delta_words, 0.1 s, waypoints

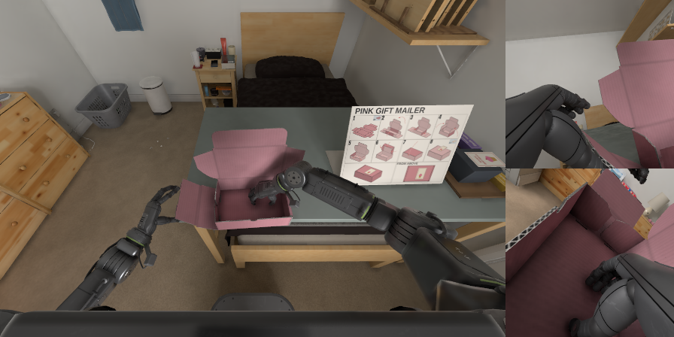R 38 623 329, -1 100 1, -100 -1 10, 47, tips 13 11 103, 18 71 105, 3 71 105, -10 74 102, -23 75 92. L -230 527 273, 60 50 63, 12 72 -69, 81, tips 12 11 103, 18 -88 105, 3 -90 106, -11 -90 102, -24 -88 86. Base. Head 0 52. Camera 1437, 0 79 62, 100 0 0

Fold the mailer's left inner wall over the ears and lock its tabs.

R right 3 down 9 near 1 tipaway 0 open 5t500497501i500500501m500502501r500500500l500501500 L right 27 up 22 away 8 tipnear 13 ccw 9 tipright 3t500497501i500499500m500500500l500500500 B500501500 E501499
